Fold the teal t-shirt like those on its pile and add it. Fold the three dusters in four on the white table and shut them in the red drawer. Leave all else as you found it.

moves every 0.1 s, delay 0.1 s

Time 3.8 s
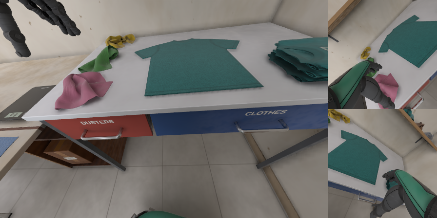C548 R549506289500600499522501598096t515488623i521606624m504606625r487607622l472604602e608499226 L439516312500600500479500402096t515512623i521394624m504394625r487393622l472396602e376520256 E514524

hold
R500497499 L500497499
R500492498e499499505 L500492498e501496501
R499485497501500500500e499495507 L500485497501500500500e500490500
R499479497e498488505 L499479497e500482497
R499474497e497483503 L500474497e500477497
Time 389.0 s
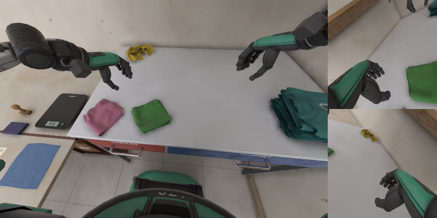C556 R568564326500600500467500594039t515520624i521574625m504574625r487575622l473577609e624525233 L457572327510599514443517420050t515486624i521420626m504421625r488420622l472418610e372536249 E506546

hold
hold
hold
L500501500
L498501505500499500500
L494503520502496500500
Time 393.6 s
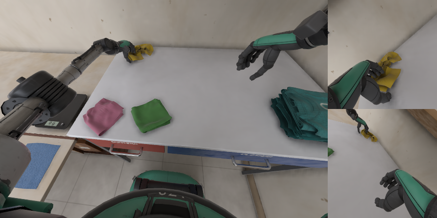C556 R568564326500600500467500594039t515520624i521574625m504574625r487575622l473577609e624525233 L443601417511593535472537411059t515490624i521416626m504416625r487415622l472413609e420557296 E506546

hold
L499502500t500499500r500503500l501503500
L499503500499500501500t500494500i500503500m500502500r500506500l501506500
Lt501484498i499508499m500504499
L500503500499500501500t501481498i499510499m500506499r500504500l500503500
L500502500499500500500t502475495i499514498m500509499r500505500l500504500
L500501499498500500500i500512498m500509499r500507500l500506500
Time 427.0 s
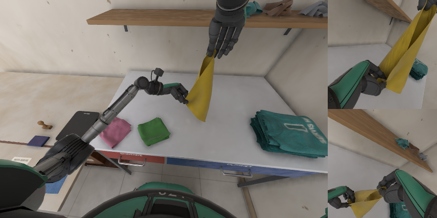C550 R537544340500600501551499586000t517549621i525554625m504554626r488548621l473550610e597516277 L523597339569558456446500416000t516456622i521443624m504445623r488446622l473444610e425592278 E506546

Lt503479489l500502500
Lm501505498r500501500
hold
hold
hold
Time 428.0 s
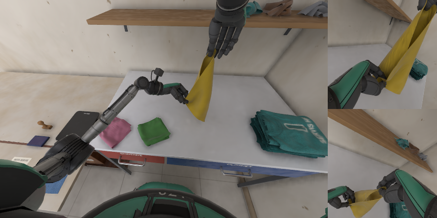C550 R537544340500600501551499586000t517549621i525554625m504554626r488548621l473550610e597516277 L523597339569558456446500416000t516455621i521443625m505446623r488448622l473446610e425592278 E506546

hold
hold
hold
hold
hold
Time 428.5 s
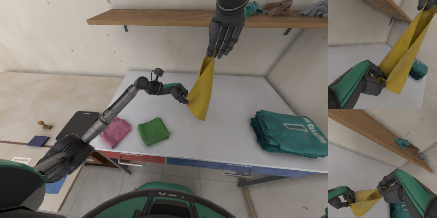C550 R537544340500600501551499586000t517549621i525554625m504554626r488548621l473550610e597516277 L523597339569558456446500416000t516455621i521443625m505446623r488448622l473446610e425592278 E506546

hold
hold
hold
R504502501500504500500e500495498 L498498501501499502500
R508504502499508500500e500492497 L496496503503499505500
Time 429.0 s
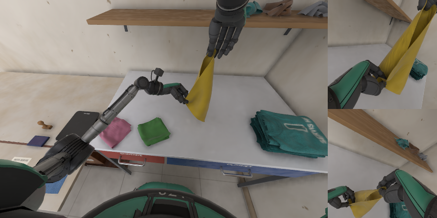C550 R537544340500600501551499586000t517549621i525554625m504554626r488548621l473550610e597516277 L523597339569558456446500416000t516455621i521443625m505446623r488448622l473446610e425592278 E506546

R511505503499510500500e500490496 L494495505504499506500
R511506503500511500500e500495498 L494494505505499507500
R512507504500512500500e499494498 L494495505505499507500
R513507504500513500500e499492497 L494494505505498508500
R514507504500513500500e498492498 L495494506505498508500
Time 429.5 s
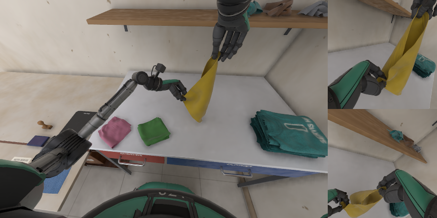C550 R542547342500600500566500575000t517549621i525554625m504554626r488548621l473550610e597513276 L520595341562568462447500415000t516455621i521443625m505446623r488448622l473446610e423589280 E506546

R515508503500514500500e499494498 L495492506505498509500
R515508504500514500500e498492498 L495491506505499509500
R516508504500515500500e496490498 L496491506505499510500
R516508505500515500500e495490499 L497489507506498510500
R516509505500516500500e495495501 L498489507506498510500i499516494
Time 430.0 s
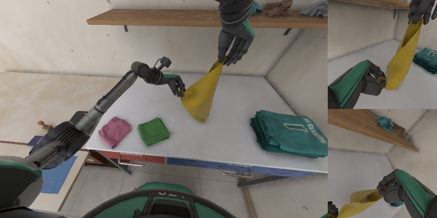C550 R550551344500600500582500557000t517549621i525554625m504554626r488548621l473550610e596509275 L518592345552580470450500413000t516455621i521443625m505446623r488448622l473446610e422585285 E506546

R516509505500516500500e495495501 L499486507506498510500
R517510504500516499500e494494501 L500487506506498510500
R517509504500516499500e494492500 L501485506506498511500t503479489r500501500
R517508504500516500500e493493501 L502485506505498511500m500506498
R517508505500516500500e495498502 L504484507505498511500
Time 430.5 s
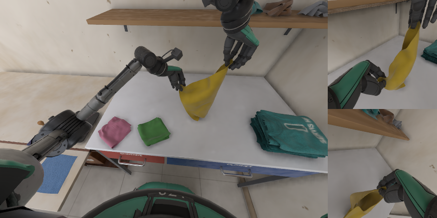C550 R558556346500600500595500532000t517549621i525554625m504554626r488548621l473550610e593506275 L517585349537591480453500412000t516454621i521444625m505446623r488448622l473446610e424578291 E506546

R517509505500516500500e496503504 L505485506505498510500
R517509505500515500500e497505505 L506483506506499510500l500501500
R516509504500515500500e497505505 L506483506505499510500i498516493
R516508504500515500500 L507483506505498510500
R515508504500514500500 L508484505505498509500
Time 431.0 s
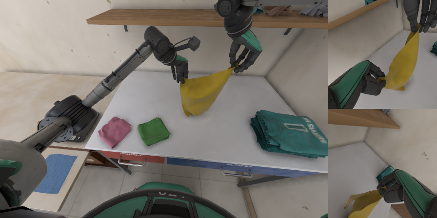C550 R567561349500600500600500506000t517549621i525554625m504554626r488548621l473550610e591506277 L519578353521597489456500410000t515454621i520444625m504446624r488449622l473447610e430570298 E506546

R514508504500513500500 L509485505505498509500
R513508503500513500500 L509485505504499509500
R513507503500513500500 L509485504504499508500
R513506503500512500500 L508486504504499508500
R511506503500510500500 L509487503503499507500
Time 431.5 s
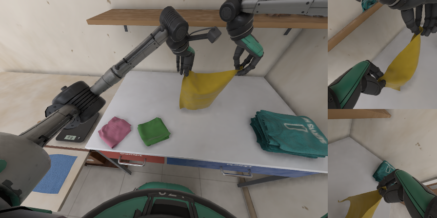C550 R574565351500600500599500483000t517549621i525554625m504554626r488548621l473550610e589510280 L522570356507600497458500409000t515453621i519444625m504446624r488449622l473447610e439561303 E506546

R509505502500509500500 L509488503503499506500
R506503501 L506493502502499504500
L502497500
hold
hold
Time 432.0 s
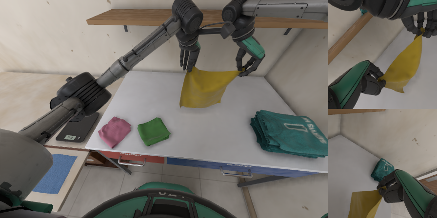C550 R577566352500600500596500473000t517549621i525554625m504554626r488548621l473550610e588512282 L525566357499600500459500409000t515453621i519444625m504446624r488449622l473447610e445555305 E506546

hold
L500500500
hold
hold
hold
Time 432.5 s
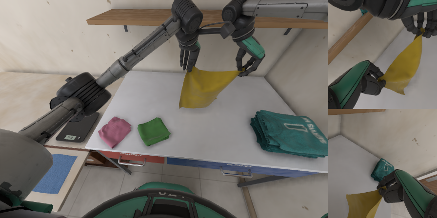C550 R577566352500600500596500473000t517549621i525554625m504554626r488548621l473550610e588512282 L525566357500600500459500409000t515453621i519444625m504446624r488449622l473447610e445555305 E506546

hold
hold
hold
hold
hold
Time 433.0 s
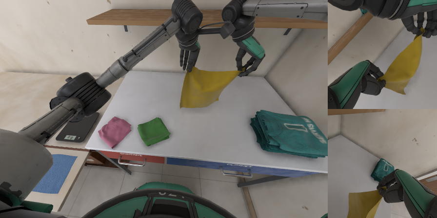C550 R577566352500600500596500473000t517549621i525554625m504554626r488548621l473550610e588512282 L525566357500600500459500409000t515453621i519444625m504446624r488449622l473447610e445555305 E506546

hold
hold
hold
hold
hold
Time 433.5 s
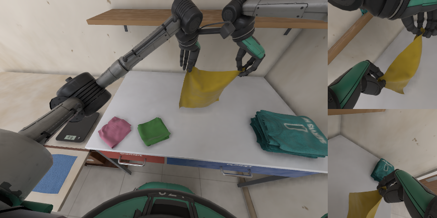C550 R577566352500600500596500473000t517549621i525554625m504554626r488548621l473550610e588512282 L525566357500600500459500409000t515453621i519444625m504446624r488449622l473447610e445555305 E506546

hold
hold
hold
hold
hold
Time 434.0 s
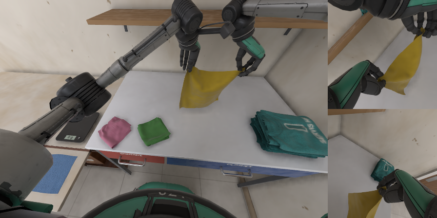C550 R577566352500600500596500473000t517549621i525554625m504554626r488548621l473550610e588512282 L525566357500600500459500409000t515453621i519444625m504446624r488449622l473447610e445555305 E506546

hold
hold
hold
hold
hold
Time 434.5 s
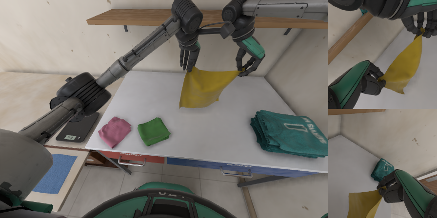C550 R577566352500600500596500473000t517549621i525554625m504554626r488548621l473550610e588512282 L525566357500600500459500409000t515453621i519444625m504446624r488449622l473447610e445555305 E506546

hold
R504501505 L501501506
R507503511 L503503511
R509505512 L503504512
R508506509 L503505509
R506506505 L501506506
